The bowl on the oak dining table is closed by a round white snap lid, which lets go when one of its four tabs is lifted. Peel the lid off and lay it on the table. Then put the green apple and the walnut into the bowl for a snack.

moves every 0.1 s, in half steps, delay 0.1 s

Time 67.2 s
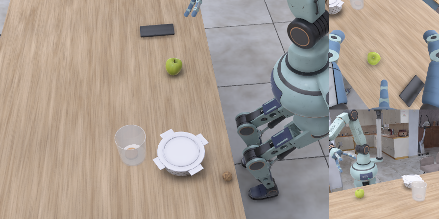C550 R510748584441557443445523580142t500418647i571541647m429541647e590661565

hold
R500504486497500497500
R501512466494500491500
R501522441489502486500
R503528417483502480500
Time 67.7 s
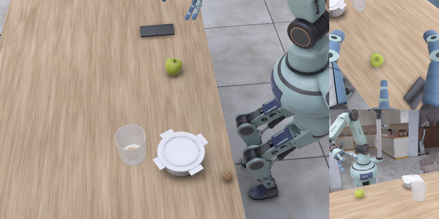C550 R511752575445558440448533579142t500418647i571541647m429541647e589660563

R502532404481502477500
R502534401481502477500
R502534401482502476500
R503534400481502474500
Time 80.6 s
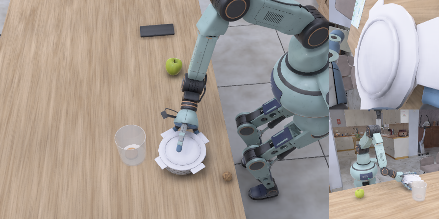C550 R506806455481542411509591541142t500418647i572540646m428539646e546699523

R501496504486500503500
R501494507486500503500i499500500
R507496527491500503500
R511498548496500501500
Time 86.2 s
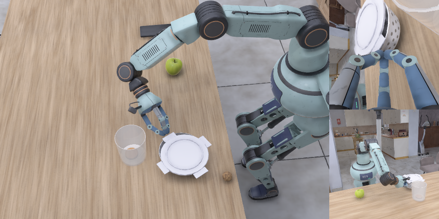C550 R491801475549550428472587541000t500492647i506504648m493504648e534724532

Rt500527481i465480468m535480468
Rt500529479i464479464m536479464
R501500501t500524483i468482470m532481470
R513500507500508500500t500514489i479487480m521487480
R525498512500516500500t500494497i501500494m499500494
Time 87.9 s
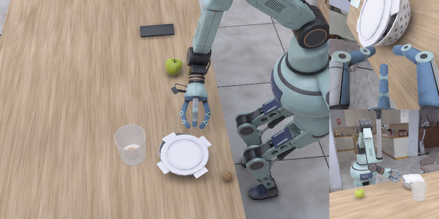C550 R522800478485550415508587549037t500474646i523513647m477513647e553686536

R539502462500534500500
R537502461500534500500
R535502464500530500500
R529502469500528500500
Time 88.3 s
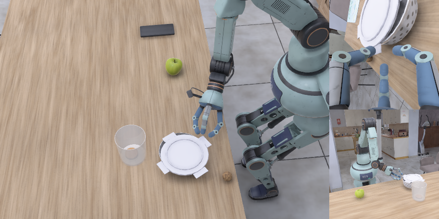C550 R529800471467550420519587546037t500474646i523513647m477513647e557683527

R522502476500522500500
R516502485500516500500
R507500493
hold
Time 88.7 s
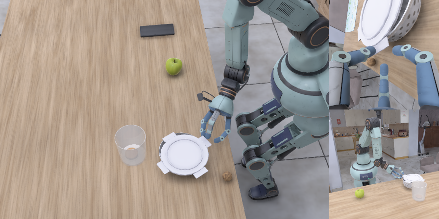C550 R532801467458550424524587544037t500474646i523513647m477513647e559683520

hold
hold
R492500486t500504500i496498500m504498500
R483502474
R482502470t500504500m504498500
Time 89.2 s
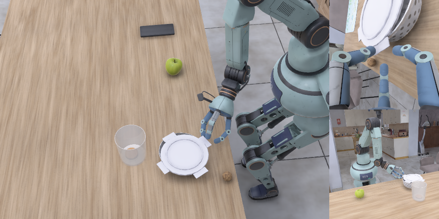C550 R531801465458550424524587543033t500476646i521512647m478512647e559683519

R485500476t500507498i490494496m509495496
R492498486t500500501i498499499m501499499
Rt500508497i488493495m511494495
Rt500498501i504502502m497502502
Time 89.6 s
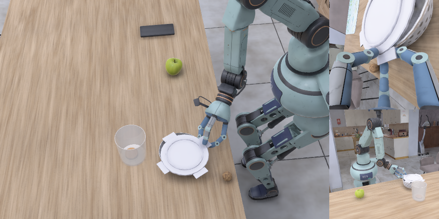C550 R528801461458550424524587544021t500480646i515509645m484509645e560684517

Rt500498501
hold
Rt500503501i498499501m502499501
hold
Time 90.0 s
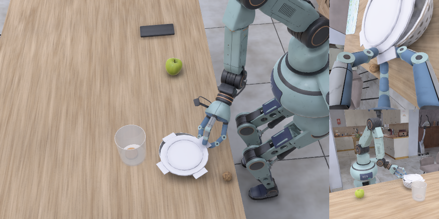C550 R528801461458550424524587544025t500479647i518510646m482510646e560684517

Rt500505500
Rt500505500i495497500m504497500
Rt500505500i495497500m504498500
Rt500505500m504498500
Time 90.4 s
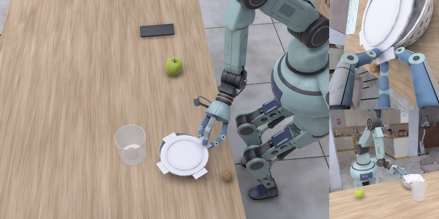C550 R528801461458550424524587544014t500485647i513508647m487508647e560684517

Rt500500499i495497499m505497500
Ri498498499
Rm505496499
Rm505496499
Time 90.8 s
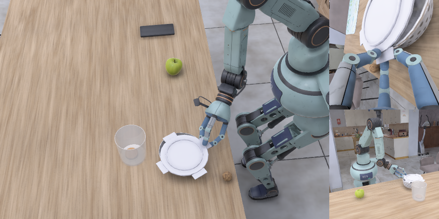C550 R528801461458550424524587543010t500484647i510506647m491506647e560684517

Rm505496500
Rt500508496i490494494m509494494
Rt500511495i487493492m511493491
Rt500506498i493496497m506496495
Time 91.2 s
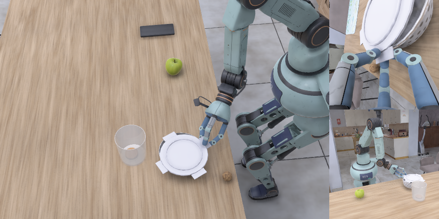C550 R528801461458550424524587543003t500486646i508505646m495504646e560684517

Rt500505498i493496497m506496496
Rt500506498i492495496m507495495
Rt500507497i491494495m509494494
Rt500508497i490494494
Rt500508496i489493493m511493493
Rt500509496i488492493m512492492
R500500500t500510495i487492492m513492491
Rt500511495i486491491m513491490
Rt500512494i485491490m514491489
Rm515490489
Rt500513493i484490489m516490488
R500496500t500514493i483490488m517489487
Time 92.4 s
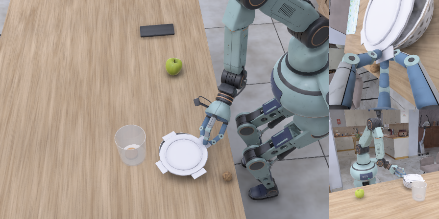C550 R528800461458549424524587543001t500487646i507504645m495503646e560684518

R499474499500500500500t500515492i482489487m518489486
R496450501499500501500t500516492i481489486m519488485
R493430515t500513493i483490488m517489487
R491418534m517490487
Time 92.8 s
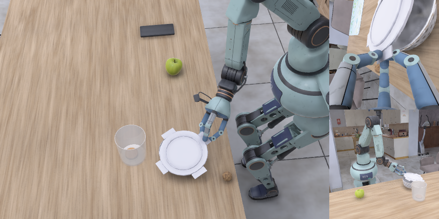C550 R527791462457548424523588542000t500489645i506503645m495503645e567676522

R486426561t500514493i482490488m518490487
R483440583501502499500t500515492i482490487m519489486
R477466597503502497500t500516491i481489486m520489485
R476490601506500497500t500517490i480489485m521488484
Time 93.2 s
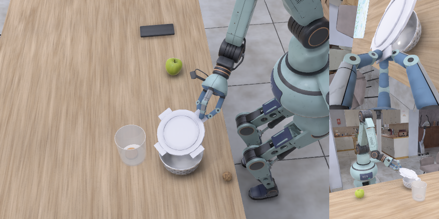C550 R524778479457550424524587543000t500488646i506503645m495502645e577665536

R474504606506500497500t500518490i479488484m522488483
R476512607504502496500t500518489i478488483m523487482
R474520606504502496500t500519489i477487482m524487481
R474530600504502499500t500520488i476487481m525486480
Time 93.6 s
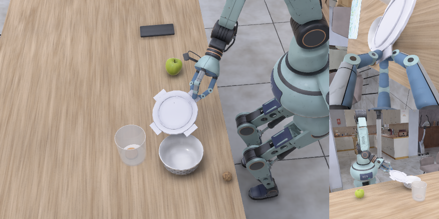C550 R519780502458554427527584546000t500489646i505503645m495502645e575666545

R479548582504500499500i476486480m525486479
R485564562t500521487i475486479m526485478
R491576542501502499500t500522486i474485478m527485476
R494582528i473485477
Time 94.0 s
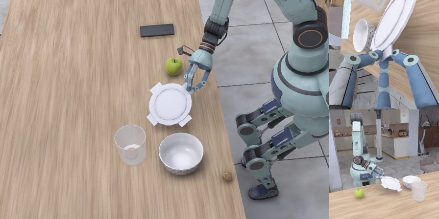C550 R515793517459555428528583548000t500489645i505503645m496502645e563675554

R495582521t500523485i473484476m528484474
R495572515t500523484i472484474m529484473
R497554508503500500500t500524484i471484474m530483472
R501542504t500524484i470483473m530482471
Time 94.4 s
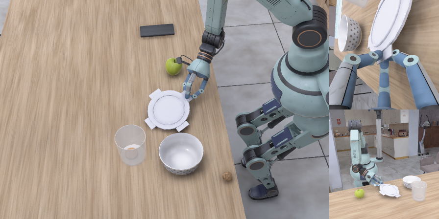C550 R514810520458556428528583548000t500490645i505503645m496504645e551688558

R501532501t500524483i470482471m531481469
R500526500t500525483i469482470
Rt500524484i470482472m531481470
Rt500525483i469481470m531480468
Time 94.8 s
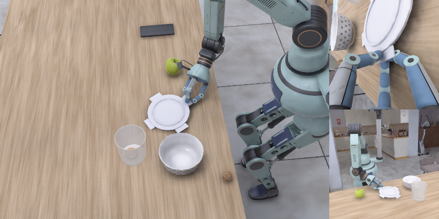C550 R514814521458555428527584548000t500490644i505505645m496504646e548693559

Rt500523485i471482473m530481471
Rt500520488i475484478m526483476
R500502500504500496500t500517490i477485481m523485480
R499500499510500493500t500508495i488491490m512491489
R499496499517500489500t500491500i508503499m492503498
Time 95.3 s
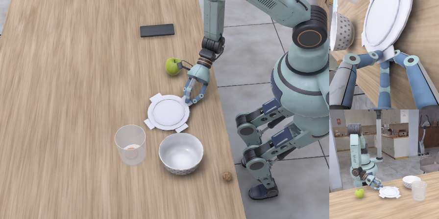C550 R514814521459558430529581550001t500489644i506505645m495505646e548692559

R500492497524500485500t500481502i520510501m479510500
R501490499529500484500t500479503i523512502m479511502
R501490501531500484500t500484502i518510502m483509502
R503494503530500482500t500495501i507504501
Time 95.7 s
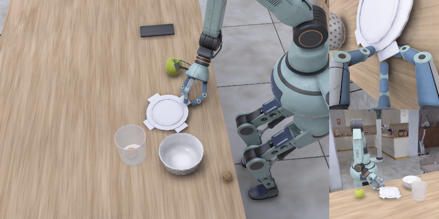C550 R515813521466574442537568564043t500469647i526515646m476514646e555682552

R503496503529498484500
R503494509527498485500t500502500
R511490523516500490500
R521484536
